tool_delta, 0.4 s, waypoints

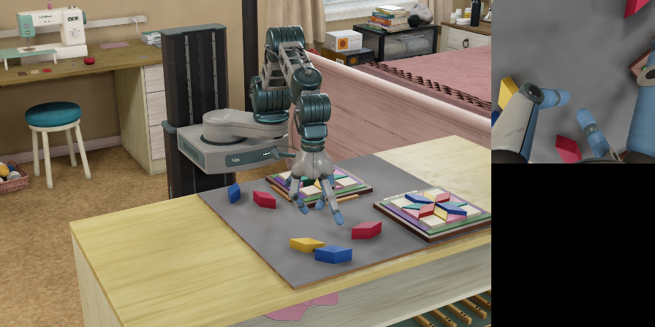R 148 754 1522, 0 100 1, 89 0 45, 21, tips 0 -20 157, 124 0 138, 0 20 158, -124 0 138. Base. Camera 825, -1 38 92, 100 3 0

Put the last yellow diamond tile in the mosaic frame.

R410430504501499452501t500500500i500500500m500500500r500500500 B500500500
